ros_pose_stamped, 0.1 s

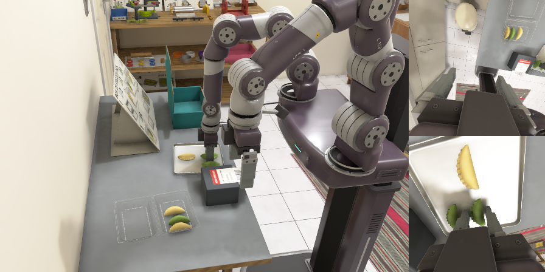R 349 -252 16, 1 0 -100, -12 -99 0, 39. L 376 248 354, 0 0 -100, 0 -100 0, 94. Base. Camera 579 893 888, -15 -82 -56, -99 17 1
right_pose: {position: {x: 0.3487, y: -0.2519, z: 0.0162}, orientation: {x: 0.998, y: -0.063, z: 0.007, w: 0.001}}
right_gripper: {position: 0.0393}
left_pose: {position: {x: 0.3759, y: 0.2483, z: 0.3535}, orientation: {x: 1.000, y: 0.000, z: -0.001, w: 0.000}}
left_gripper: {position: 0.0940}
base: {forward: 0.0000, left: 0.0000, turn_left: 0.000}

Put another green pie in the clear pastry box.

right_pose: {position: {x: 0.3489, y: -0.2527, z: 0.0155}, orientation: {x: 0.998, y: -0.062, z: 0.007, w: 0.000}}
right_gripper: {position: 0.0253}
left_pose: {position: {x: 0.3760, y: 0.2482, z: 0.3536}, orientation: {x: 1.000, y: 0.000, z: -0.001, w: 0.000}}
base: {forward: 0.0000, left: -0.0001, turn_left: 0.000}
